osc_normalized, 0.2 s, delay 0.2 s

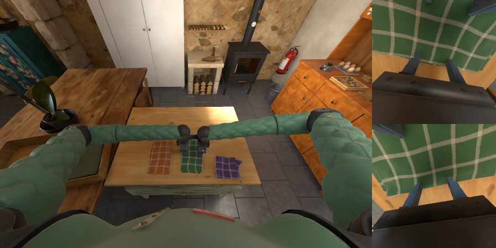R 561 -100 806, 0 4 -100, 100 -5 0, 64. L 570 10 806, -1 -3 -100, -100 4 0, 64. Base. Head 0 50. Camera 142 -1 1607, 64 0 -77, 0 -100 0

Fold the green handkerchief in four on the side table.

[0.000, 0.002, -0.011, 0.000, 0.000, 0.000, -0.16, 0.000, 0.003, -0.011, 0.000, 0.000, 0.000, -0.16, 0.000, 0.000, 0.000, 0.000, 0.000]
